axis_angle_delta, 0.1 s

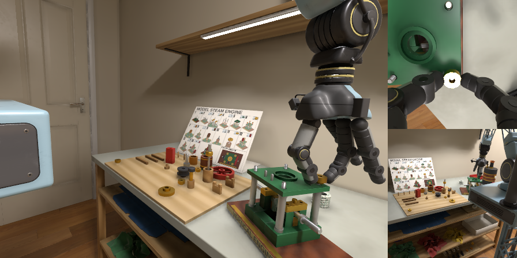R 583 -296 963, 3 -1 -100, 80 -59 3, 20, tips 0 -23 175, 30 124 158, 0 20 177, -30 104 173. Camera 132 -349 1096, 73 66 -15, 68 -74 5

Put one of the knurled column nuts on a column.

position: 0.1 0.0 -0.1; rotation: -0.02 0.02 -1.00 24.5; gripper: 0.4; thumb: 0.0 0.4 -0.1; index: 0.0 -0.1 0.0; middle: 0.0 -0.6 -0.2; ring: 0.0 0.3 -0.2
